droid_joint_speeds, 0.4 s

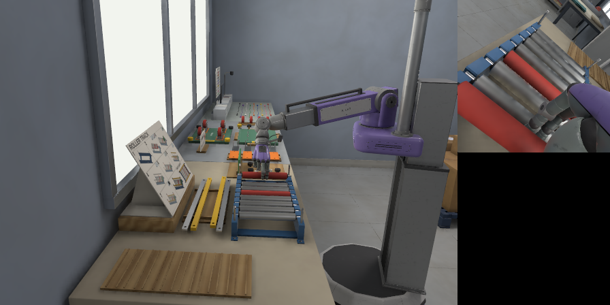R joints -29 79 120 38 -72 -84, 524 394 86, 0 0 -100, -24 97 0, 24, tips 15 27 122, 24 66 123, 6 67 123, -8 28 64, -17 30 57. Torso joints 700. Base. Camera 240 1822 633, 29 -91 -29, -95 -31 1

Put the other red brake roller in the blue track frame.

[0.00, -0.11, 0.007, 0.03, 0.10, -0.05, 0.89, -0.004, -0.058, 0.020, 0.005, 0.034, 0.008, 0.002, 0.032, 0.011, -0.001, 0.000, 0.004, -0.001, -0.001, -0.001, 0.000, 0.000, 0.000, 0.000]
